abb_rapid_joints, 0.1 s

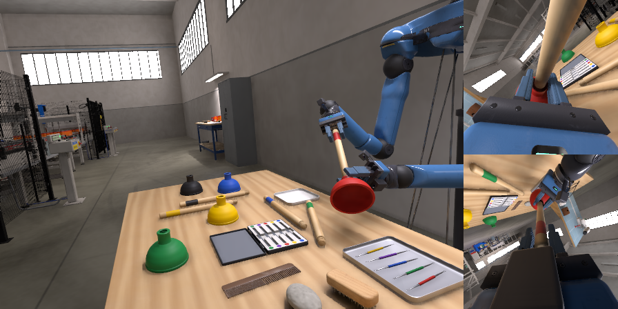R joints 6 7 128 57 -92 156, 512 -77 241, 46 79 -41, -77 58 26, 31. L joints -22 -1 95 -104 -28 -136, 622 105 145, 98 9 17, 19 -54 -82, 31. Torso joints 624. Base. Camera 1138 746 367, -27 -95 -16, -95 28 -9
T_ROB_R: MoveAbsJ [6.4,7.3,128.2,56.5,-92.1,156.5], vmax, fine, tool0;
T_ROB_R: g_MoveTo 31.1;
T_ROB_L: MoveAbsJ [-21.9,-1.2,94.9,-104.3,-27.5,-135.5], vmax, fine, tool0;
T_ROB_L: g_MoveTo 31.1;
Set_torso [623.7];
Set_base [0.0,0.0,0.0];

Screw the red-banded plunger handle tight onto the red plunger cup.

T_ROB_R: MoveAbsJ [6.4,7.3,128.4,56.5,-92.2,131.1], vmax, fine, tool0;
T_ROB_L: MoveAbsJ [-21.9,-1.2,94.9,-104.3,-27.6,-135.5], vmax, fine, tool0;
T_ROB_L: g_MoveTo 0.3;
